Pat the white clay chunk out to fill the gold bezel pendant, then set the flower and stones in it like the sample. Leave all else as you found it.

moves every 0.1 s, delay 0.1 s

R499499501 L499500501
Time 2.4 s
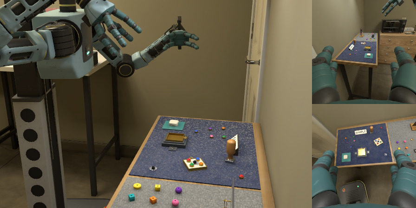C519 R480538486568573492474513404112t519434631i519566631m481566631r481434631e385543469 L526561607498507400400504503112t519566631i519434631m481434631r481566631e462598666

R500499501499499500500
R503499503497496501500
R509499506493490503500e513491493
R517499511489483506500e524485487
R526501516484475508500e536479484
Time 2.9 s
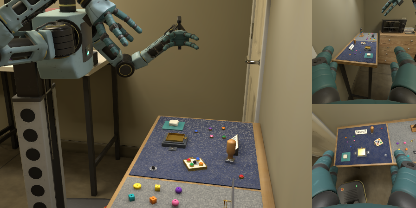C519 R481538486567574492478510403112t519434631i519566631m481566631r481434631e387542468 L526561607498507400400504503112t519566631i519434631m481434631r481566631e462598666

R534505523482466510500e549477482
R541510529481458510500e561482482
R546518536484452510500e571495482
R548527541488448509500e579508487
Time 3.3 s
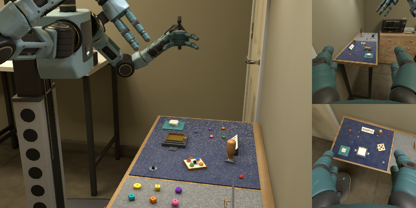C519 R491539492560580499512490401112t519434631i519566631m481566631r481434631e401535462 L526561607498507400400504502112t519566631i519434631m481434631r481566631e462597666

R547537544493446508500
R543546544499446506500e574540498 Le500500501
R537554541506449504500e563553506
R529560536511455503500e550565512
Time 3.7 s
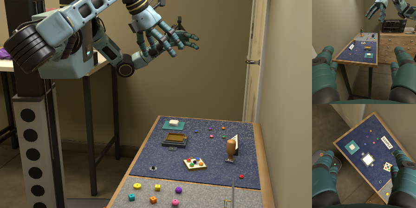C519 R507550506544587522566485427112t519434631i519566631m481566631r481434631e427541458 L526561607498507400400504502112t519566631i519434631m481434631r481566631e462598666

R521564529516462502500e534571517
R514564522518469501500e520572521
R507562516518476500500e508567523
R502556511516482499500e499557522
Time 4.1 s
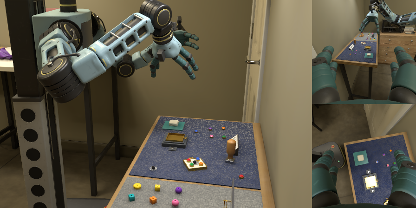C519 R515570517524582552593496464112t519434631i519566631m481566631r481434631e441562462 L526561607498507400400504502112t519566631i519434631m481434631r481566631e462598666

R498547508513488499500e494545519
R496534505509493500500e494531515
R497520503505496500500
hold
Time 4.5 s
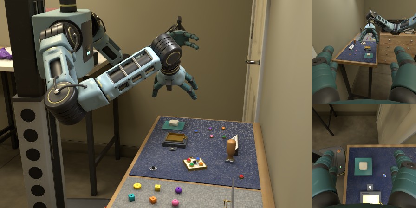C519 R515586520514572568598500480112t519434631i519566631m481566631r481434631e439578469 L526561607498507400400504503112t519566631i519434631m481434631r481566631e462598666

hold
hold
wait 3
R498499501
hold
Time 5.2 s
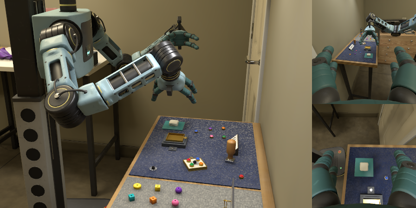C519 R515588521513571569598500481112t519434631i519566631m481566631r481434631e439580470 L526561607498507400400504503112t519566631i519434631m481434631r481566631e462597666

R498499501
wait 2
R498501502t500512500i500488500m500488500r500512500
R499503503
R499505504t500511500i500489500m500489500r500511500
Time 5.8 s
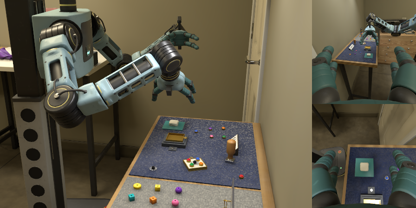C519 R515588521513571569598500481103t519441632i519560632m481560632r481440632e439580470 L526561607498507400400504503112t519566631i519434631m481434631r481566631e462597666

R499506504t500510499i500490499m500490499r500510499
R499507504t500511500i500490500m500490500r500510500
R499508505t500511500i500489500m500489500r500511500
R500510505t500512500i500489500m500489500r500511500
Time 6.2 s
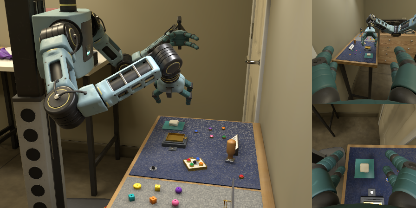C519 R515590522513571569598500481076t519455631i519547631m481547631r481453631e438581470 L526561607498507400400504503112t519566631i519434631m481434631r481566631e462597666

R500510506t500511500i500489500m500489500r500511500
R500511506t500511500i500489500m500489500r500511500
R499511506t500505500i500490500m500490500r500510500
R499511505t500504500i500495500m500495500r500505500
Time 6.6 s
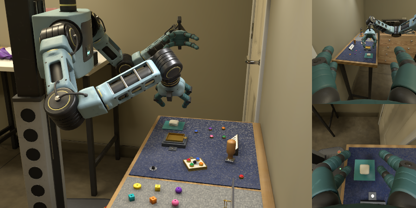C519 R515594524513571569598500481050t519468631i519535632m481535632r481465632e438582471 L526561607498507400400504503112t519566631i519434631m481434631r481566631e462597666

R499511505i500498499m500498499r500502499
R500510504t500507498i500492498m500492498r500508498
R500510504t500501500i500499500m500499500r500501500
R499508502i500499500m500499500r500501500
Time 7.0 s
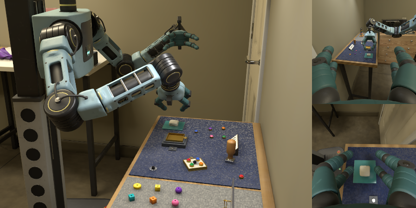C519 R515598525513571569598500481039t519473630i519528630m481528630r481472630e437584472 L526561607498507400400504503112t519566631i519434631m481434631r481566631e462597666

R499507502
R499506501
R499505501
hold
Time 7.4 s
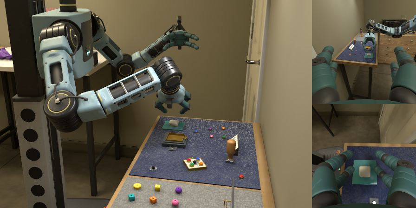C519 R516600526513571569598500481041t519471631i519529631m481529631r481471631e437584472 L526561607498507400400504503112t519566631i519434631m481434631r481566631e462597666

R499502501
hold
hold
hold
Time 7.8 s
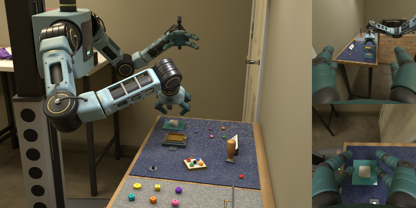C519 R516601526513571569598500481041t519471631i519529631m481529631r481471631e437585472 L526561607498507400400504503112t519566631i519434631m481434631r481566631e462597666

R500507499500502500500
R500514498500503500500
R500519498
R500519499 L499499500
R499515500
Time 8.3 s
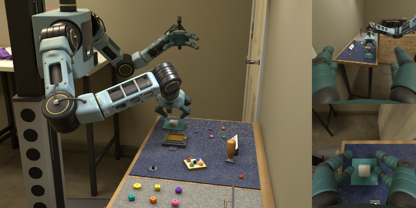C519 R516605525515571569598500479041t519471631i519529631m481529631r481471631e435586473 L526561607498507400400504503112t519566631i519434631m481434631r481566631e462597666

R499510501
hold
R499502500
hold
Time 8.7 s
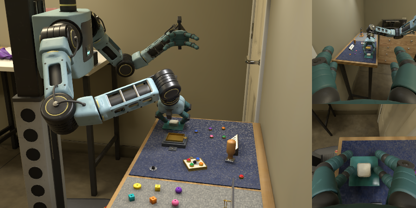C519 R516609525515571569598500479041t519471631i519529631m481529631r481471631e434587473 L526561607498507400400504503112t519566631i519434631m481434631r481566631e462597666

hold
hold
Rt500506500i500495500m500495500r500505500
Rt500512500i500488500m500488500r500512500
Rt500513500
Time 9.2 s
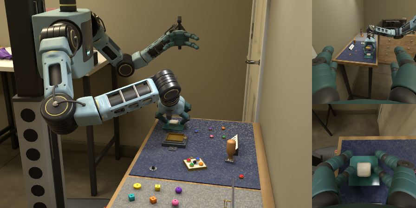C519 R516609525515571569598500479039t519473631i519528631m481528631r481472631e434587473 L526561607498507400400504503112t519566631i519434631m481434631r481566631e462597666

Rt500506500i500489500m500489500r500511500
Rt500505500i500495500m500495500r500505500
Ri500496500m500494500r500506500
Rt500504499i500497499m500495498r500505498
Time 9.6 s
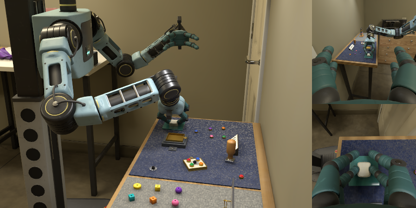C519 R516609525515571569598500479015t519484631i519515631m481518632r481482632e434587473 L526561607498507400400504503112t519566631i519434631m481434631r481566631e462597666

Rt500504499i500495499m500493498r500507498
Rt500502500i500498500m500496499r500504499
Rt500503499i500497499m500494498r500506498
Rt500498500i500502501m500497500r500503500
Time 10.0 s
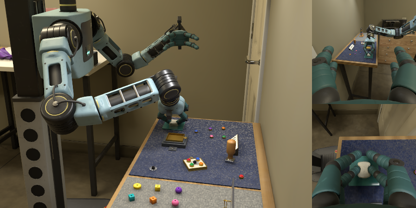C519 R516609525515571569598500479005t519490630i519511630m481515631r481485631e434587473 L526561607498507400400504503112t519566631i519434631m481434631r481566631e462597666

Ri500502501m500497500r500504500
Ri500502501m500497500
Rm500496499r500504499
Rr500505499
R499498501m500495499
R499495501
R499491500500505500500m500495499
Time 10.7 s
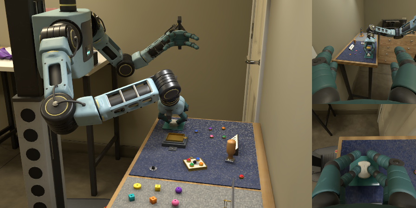C519 R516609525515571569598500479010t519487631i519513631m481515632r481486632e434587473 L526561607498507400400504503112t519566631i519434631m481434631r481566631e462597666

R499486499500512500500r500505498e490500497
R499484496500519500500
R499483492500523500500
R499485488501525500500m500496498
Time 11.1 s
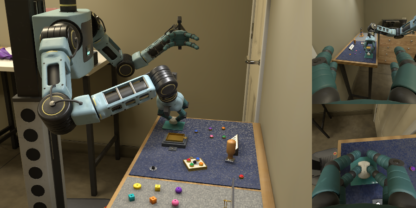C519 R516606525522571567595500469010t519487631i519513631m481513632r481487631e432586472 L526561607498507400400504503112t519566631i519434631m481434631r481566631e462598666

R499488485501525500500
R499491483500525499500
R499494482500525500500
R498496481500525500500e478506505
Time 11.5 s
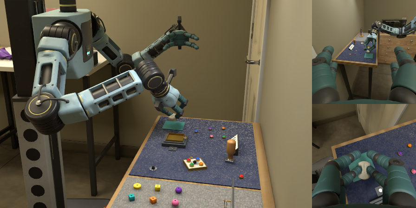C519 R517601520540571559583501444010t519487631i519513631m481512631r481487631e424586471 L526561607498507400400504503112t519566631i519434631m481434631r481566631e462598666

R499497481500525500500e479508507
R498498481500525500500r500503498e481508508
R499499480499525500500e483507508
R498499480499525500500m500498499
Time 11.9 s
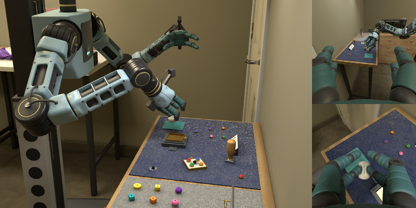C519 R517600513554571545563501423010t519487631i519513631m481512631r481488631e416588473 L526561607498507400400504503112t519566631i519434631m481434631r481566631e462597666

R499499480500526500500r500502499
R498499480500526500500
R498500480500525500500r500502500
R498500480499525500500
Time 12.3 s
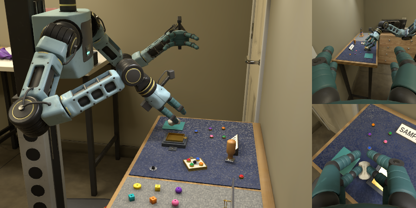C519 R517600506565571528539501408010t519487631i519513631m481512631r481488630e412590476 L526561607498507400400504503112t519566631i519434631m481434631r481566631e462597666

R499500480499525500500m500498500r500502500
R499499480499525500500
R499500480500526500500m500499500r500501500
R499501481500526499500
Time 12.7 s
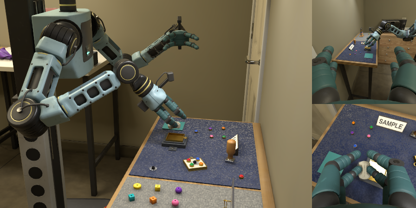C519 R517601499570571508512500401010t519487631i519513631m481512631r481488631e410592478 L526561607498507400400504503112t519566631i519434631m481434631r481566631e462597666

R498502481500525500500e506511509
R497502485500521500500e506509507
R498501491
hold
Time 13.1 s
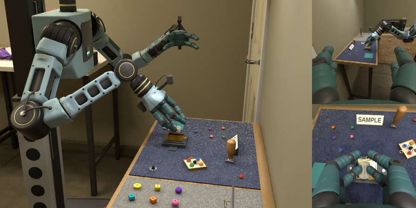C519 R516601492570571489484501401010t519487631i519513631m481512631r481487631e411595480 L526561607498507400400504503112t519566631i519434631m481434631r481566631e462597666

R499500499499502500500
hold
Rm500500499
R499499501r500501499
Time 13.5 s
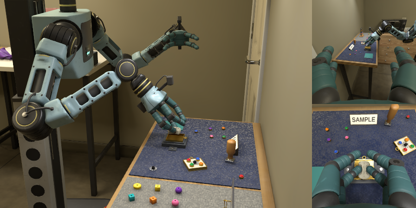C519 R516602491569571485478500402010t519487631i519513631m481512631r481487631e412595481 L526561607498507400400504503112t519566631i519434631m481434631r481566631e462597666

hold
R500502500m500499500
R501506500m500499500
R501509500r500500501
R500511500m500499500
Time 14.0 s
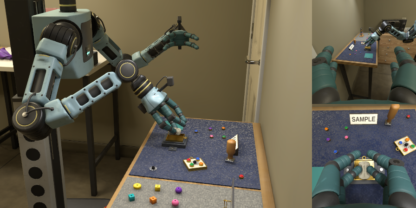C519 R517603491569571485479500402010t519487631i519513631m481513631r481488631e412595481 L526561607498507400400504503112t519566631i519434631m481434631r481566631e462597666

R499510500
R499508500m500500501
Rr500500499
hold
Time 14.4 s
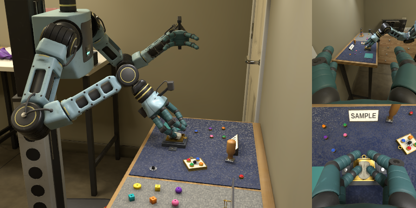C519 R517606491569571485479500402010t519487631i519513631m481513631r481487632e410596482 L526561607498507400400504503112t519566631i519434631m481434631r481566631e462597666

hold
Rm500500499
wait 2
Rt500488500i500512500m500513500r500488500
Rt500487500i500513500r500487500
hold
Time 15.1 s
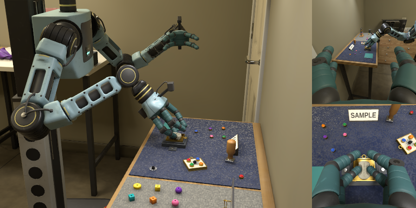C519 R517606491569571485479500402015t519484631i519515631m481515631r481485631e410596482 L526561607498507400400504503112t519566631i519434631m481434631r481566631e462597666

Rt500496500m500506500
Rm500506501r500494501
Rm500506501r500493501
R499499500m500507501
Rm500508501r500492502
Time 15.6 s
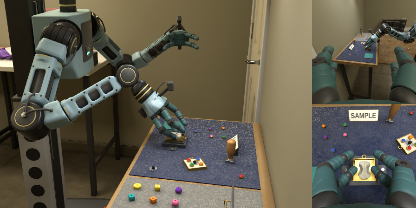C519 R517606491569571485479500402035t519474631i519526631m481522630r481478630e410596482 L526561607498507400400504503112t519566631i519434631m481434631r481566631e462597666

R499497500m500508501
R499496500m500508501r500499500
R499493500m500501500r500502499
R499489501m500497500
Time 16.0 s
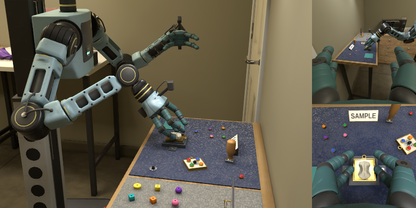C519 R517605491569571485479500402036t519474631i519526631m481529631r481471632e410596481 L526561607498507400400504503112t519566631i519434631m481434631r481566631e462597666

R503488494500502500500r500502500
R509490481500504499500
R520494468500507499500e519498495
R532496459499510498500e529497494
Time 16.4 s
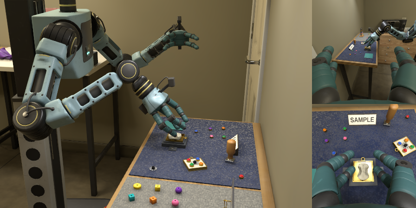C519 R518602489569571484477500403036t519474631i519526631m481527631r481474631e413595480 L526561607498507400400504503112t519566631i519434631m481434631r481566631e462597666

R541497456499512498500e538496493
R547499456499512498500e544495494
R544502462499511498500
R536508471499510498500
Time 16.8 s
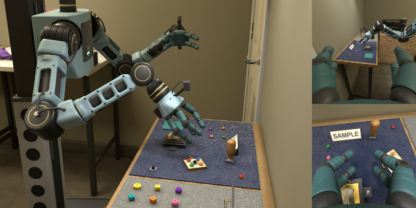C519 R530602475567570476466500406036t519474631i519526631m481527631r481474631e423594478 L526561607498507400400504502112t519566631i519434631m481434631r481566631e462598666

R524509481499507498500
R512507490
hold
hold
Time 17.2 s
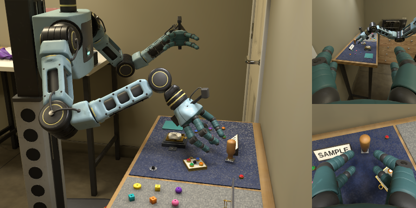C519 R540604467566569469458500409036t519474631i519526631m481527631r481474631e432593478 L526561607498507400400504503112t519566631i519434631m481434631r481566631e462598666

hold
hold
R509503496500501500500
R519506492500502500500e517493498
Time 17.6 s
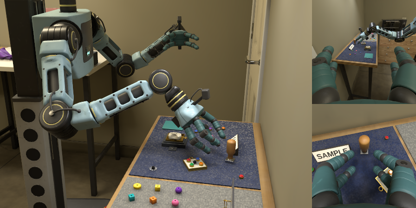C519 R540605466566568469457500410036t519474631i519526631m481527631r481474631e432593478 L526561607498507400400504503112t519566631i519434631m481434631r481566631e462598666

R527509487e523489496
R530509486499502500500e525489498
R525507487
R519503490
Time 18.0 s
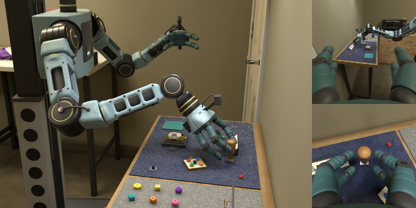C519 R549608462565569467455500411036t519474631i519526631m481527631r481474631e438591477 L526561607498507400400504503112t519566631i519434631m481434631r481566631e462598666

R511501494
hold
R501499500
hold
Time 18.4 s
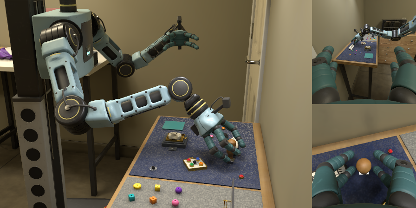C519 R553609460565568467455500411036t519474631i519526631m481527631r481474631e442590478 L526561607498507400400504503112t519566631i519434631m481434631r481566631e462598666

hold
Rt500503500i500495499m500495499r500505499
R500499500t500513497i500480494m500480494r500520494e501497498
Rt500504499i500493498m500493498r500507498e501496497
Rt500514496i500480493m500479493r500520493
Rt500496502i500507503m500507503r500493503
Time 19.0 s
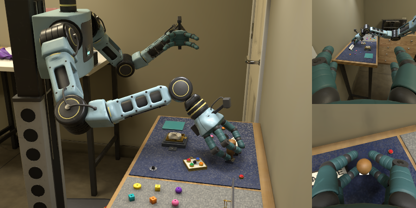C519 R553609460565568467455500411016t519482629i519514628m481515628r481486628e442589477 L526561607498507400400504503112t519566631i519434631m481434631r481566631e462597666

Rr500491503
Ri500512504m500510503r500489503
Rm500505501r500495501
hold
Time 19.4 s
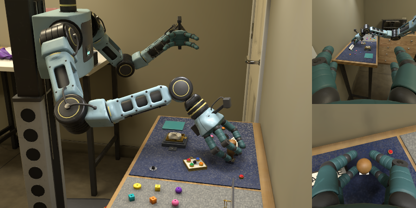C519 R553609460565568467455500411024t519479631i519519631m481520631r481479631e442588477 L526561607498507400400504503112t519566631i519434631m481434631r481566631e462597666

Rm500499500r500501500
Rt500508500i500492500m500492500r500508500
Rt500516499i500489500m500485497r500514497
Ri500489499m500485496r500514496
Ri500489498m500485495r500514496
